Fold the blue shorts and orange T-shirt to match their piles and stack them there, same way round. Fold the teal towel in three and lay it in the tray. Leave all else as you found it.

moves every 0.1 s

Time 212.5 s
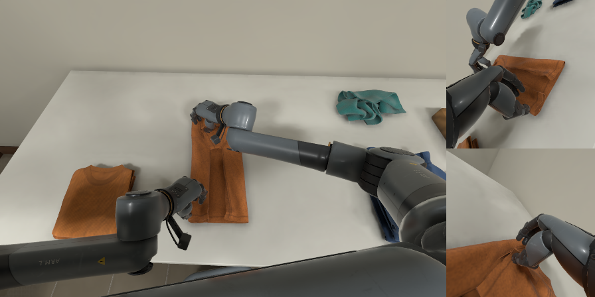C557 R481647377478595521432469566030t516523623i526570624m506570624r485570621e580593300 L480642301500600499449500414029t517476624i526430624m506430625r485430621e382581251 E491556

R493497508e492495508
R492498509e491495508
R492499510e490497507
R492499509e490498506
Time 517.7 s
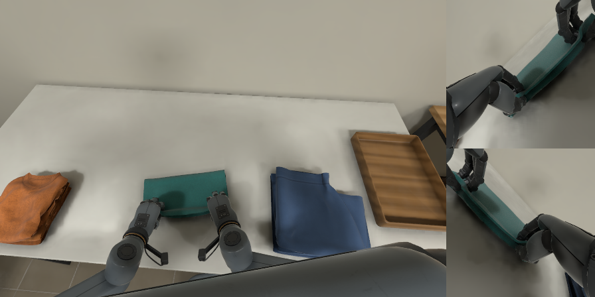C556 R494682313496594533469467589003t517543620i525562624m506563624r486559621e583615248 L447681308496594533489533406003t518458620i525439624m506438624r486442621e390596216 E491556

Lt503477488m500511496
Ri498481493 Li498520492r500503500
Rt504523489m500491497r500498500 L499502499t503476488
hold
Rt504523488m500490496
Rt504524488i498480492r500498499 L499502500m500511496
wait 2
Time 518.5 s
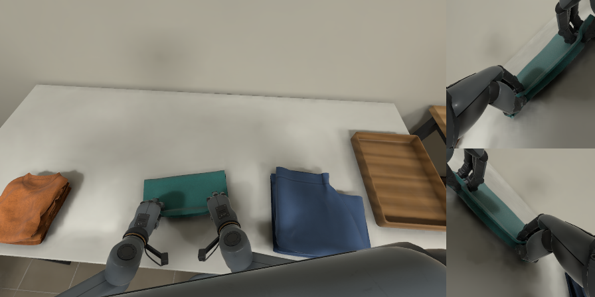C556 R494682313496594533469467589002t517544621i525562624m506562624r487557621e583615248 L447681308496594533489533406002t518458621i525439624m506439624r487444621e390596216 E491556

R501500500m500489496 L499499500
R501497500i498479492r500499500 L499496500
R501494500 L499494500
R501492501r500499500 L500492500i498520492r500501500
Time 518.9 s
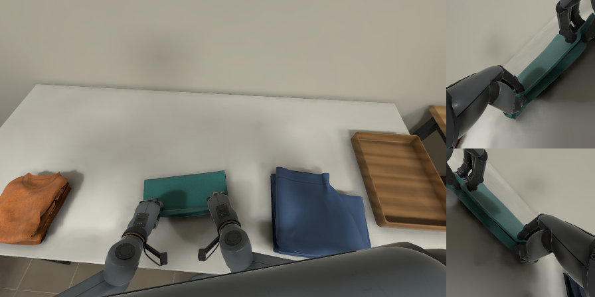C557 R494680312496594533469468589001t517543621i525561625m506561624r487556621e584615247 L447679307496594533489532406002t518458621i525439624m506439624r487445621e390595216 E491556

R501491501t504525487i498479492r500499500 L500491501
R500491501r500499500 L500491501
R500491501m500489496r500499500 L500491501t503475488r500501500
R500491501i498479491 L500491501i498521492
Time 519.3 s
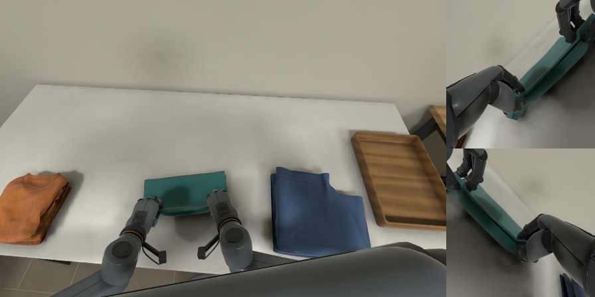C557 R494676313496595532469468589001t517543621i525561625m506561625r487555621e585614247 L446675308496594533489532406002t518458621i525439625m506439625r487446621e389594215 E491556

R500491502r500499500 L500491502t503475487m500511495
R500491502 L499491502t503474487m500512495
R500491502 L500491502r500501500
R500492502 L500492502i498522491
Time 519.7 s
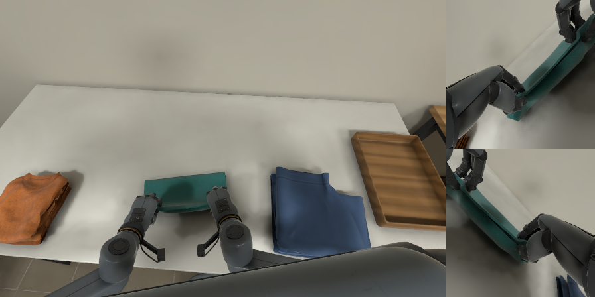C557 R494672314497595532469468590001t517543621i525561625m506561625r487554621e586614247 L446671309496594533489532406002t518458621i525439625m506439625r487446621e387592215 E491556

R500493502 L500493503m500512495
R500494502 L500494502r500501500
L500496501t503473486
hold
